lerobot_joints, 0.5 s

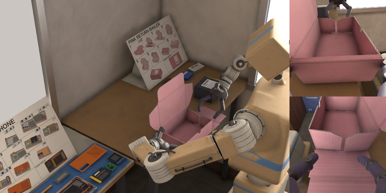R joints 56 58 -73 96 -44 26 128, 380 -191 854, 5 82 -57, 100 -6 0, 72, tips 0 -44 146, 0 45 147. L joints 59 40 -81 79 -36 38 126, 405 87 858, -6 -93 -37, -100 6 0, 126, tips 0 79 142, 0 -84 139. Torso joints 479. Base. Camera -374 1376 2135, 48 -67 -57, -81 -59 0
{"right_j1.pos": 56.0, "right_j2.pos": 58.4, "right_j3.pos": -73.4, "right_j4.pos": 96.1, "right_j5.pos": -44.3, "right_j6.pos": 25.8, "right_j7.pos": 128.4, "right_grip.pos": 57, "right_thumb_x.pos": 0.0, "right_thumb_y.pos": -44.5, "right_thumb_z.pos": 145.9, "right_index_x.pos": 0.0, "right_index_y.pos": 44.5, "right_index_z.pos": 146.7, "left_j1.pos": 59.3, "left_j2.pos": 39.8, "left_j3.pos": -81.2, "left_j4.pos": 78.5, "left_j5.pos": -36.2, "left_j6.pos": 38.2, "left_j7.pos": 126.1, "left_grip.pos": 100, "left_thumb_x.pos": 0.0, "left_thumb_y.pos": 79.0, "left_thumb_z.pos": 142.2, "left_index_x.pos": 0.0, "left_index_y.pos": -84.3, "left_index_z.pos": 139.0, "t1.pos": 479.5, "forward.pos": 0.0, "left.pos": 0.0, "turn_left.pos": 0.0}

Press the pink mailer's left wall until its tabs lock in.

{"right_j1.pos": 56.5, "right_j2.pos": 63.2, "right_j3.pos": -73.6, "right_j4.pos": 98.2, "right_j5.pos": -44.9, "right_j6.pos": 28.8, "right_j7.pos": 127.8, "right_grip.pos": 57, "right_thumb_x.pos": 0.0, "right_thumb_y.pos": -44.5, "right_thumb_z.pos": 145.6, "right_index_x.pos": 0.0, "right_index_y.pos": 43.5, "right_index_z.pos": 146.7, "left_j1.pos": 59.3, "left_j2.pos": 39.8, "left_j3.pos": -81.3, "left_j4.pos": 78.5, "left_j5.pos": -36.2, "left_j6.pos": 38.1, "left_j7.pos": 126.0, "left_grip.pos": 100, "left_thumb_x.pos": 0.0, "left_thumb_y.pos": 61.2, "left_thumb_z.pos": 148.3, "left_index_x.pos": 0.0, "left_index_y.pos": -56.7, "left_index_z.pos": 148.7, "t1.pos": 479.3, "forward.pos": 0.0, "left.pos": 0.0, "turn_left.pos": 0.0}
